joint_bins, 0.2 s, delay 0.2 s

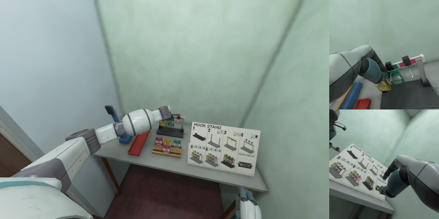R joints -23 19 -10 128 -90 -20 98, 471 -205 123, 86 -1 -51, 51 -1 86, 15, tips 21 33 153, 23 83 154, 8 54 93. L joints 58 44 -57 92 11 -66 76, 849 311 177, 35 5 -94, -85 -41 -34, 0, tips 22 -48 153, 25 -64 155, 9 -56 79. Torso joints 562. Base. Head 23 32. Camera 120 35 744, 78 33 -53, 39 -92 0

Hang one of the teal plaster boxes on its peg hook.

128 128 128 128 128 128 128 33 128 128 128 128 128 128 128 128 128 130 129 125 128 129 128 130 0 128 129 127 128 128 128 128 128 128 128 128 128 128 128 128
